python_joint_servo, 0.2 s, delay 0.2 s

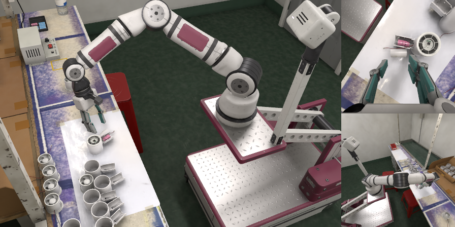R joints 46 60 47 79 -29 69 58, 869 -147 807, -16 26 -95, 83 55 1, 52. Torso joints 313. Camera 967 771 1778, -29 -64 -71, -92 38 4
arm.servo_j([0.800, 1.044, 0.824, 1.375, -0.502, 1.208, 1.014])
arm.gripper.move(0.052)
torso.move(0.313)

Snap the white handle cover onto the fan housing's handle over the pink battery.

arm.servo_j([0.787, 1.065, 0.799, 1.412, -0.512, 1.147, 1.030])
